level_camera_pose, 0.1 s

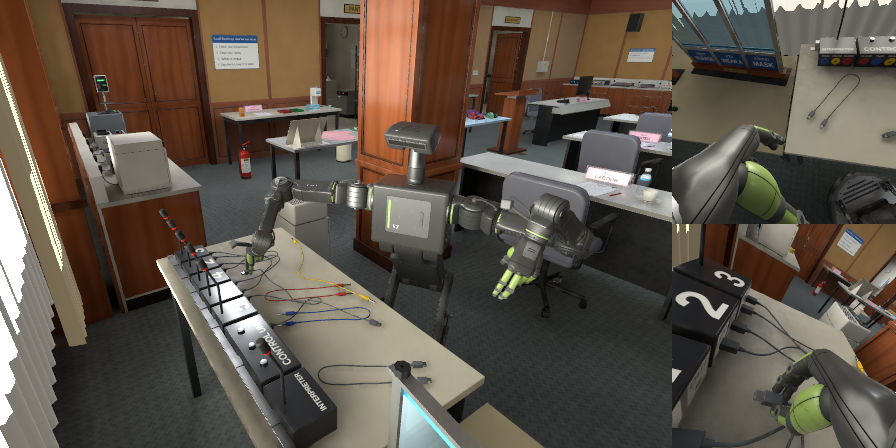R -350 800 1363, -18 98 4, -31 -9 95, 9, tips 15 33 125, 24 58 126, 7 57 125, -10 43 56, -22 42 51. L 451 563 913, -18 87 45, 39 -36 85, 96, tips 15 12 123, 23 -106 124, 6 -106 125, -10 -40 66, -21 -39 60. Base. Camera 1642, 0 40 91, 100 0 0
R413700591482598504469491595009t500500500i500500500m500500500r500500500l500500500 L613641478482587545539464585096t500500500i500500500m500500500r500500500l500500500 B500500500

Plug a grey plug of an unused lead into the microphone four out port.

R410700589482598503468491594000t501513496i498492498m499494497l501499501 Li499500500
